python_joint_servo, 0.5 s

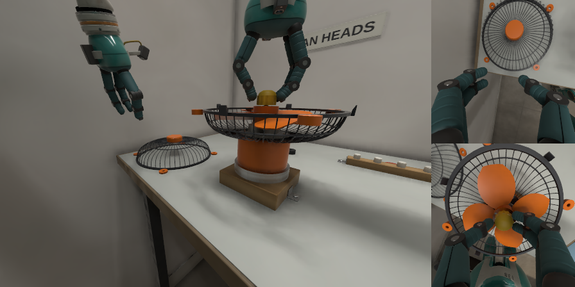R joints 136 42 -91 92 115 -82 158, 475 7 182, 2 0 -100, 13 -99 0, 31, tips 0 -25 145, 12 23 147, -12 23 147. L joints 92 94 -56 122 -93 85 -61, 484 318 147, 31 6 -95, -38 -90 -18, 53, tips 0 35 145, 12 -35 147, -12 -34 146. Torso joints 408. Base. Head 15 16. Camera 189 24 164, 93 25 -27, 26 -97 0
right.servo_j([2.379, 0.741, -1.591, 1.607, 2.004, -1.435, 2.753])
right.gripper.move(0.031)
right.move_thumb(0.000, -0.025, 0.145)
right.move_index(0.012, 0.023, 0.147)
right.move_middle(-0.012, 0.023, 0.147)
left.servo_j([1.613, 1.633, -0.970, 2.134, -1.616, 1.477, -1.060])
left.gripper.move(0.053)
left.move_thumb(0.000, 0.035, 0.145)
left.move_index(0.012, -0.035, 0.147)
left.move_middle(-0.012, -0.034, 0.146)
torso.move(0.408)
base.move(0.000, 0.000, 0.000)
head.move(0.262, 0.278)

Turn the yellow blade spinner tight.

right.servo_j([2.298, 0.747, -1.475, 1.617, 1.939, -1.507, 1.783])
right.gripper.move(0.039)
right.move_thumb(0.000, -0.028, 0.145)
right.move_index(0.012, 0.028, 0.147)
right.move_middle(-0.012, 0.028, 0.147)
left.gripper.move(0.054)
left.move_thumb(0.000, 0.036, 0.145)
left.move_index(0.012, -0.036, 0.147)
left.move_middle(-0.012, -0.036, 0.147)
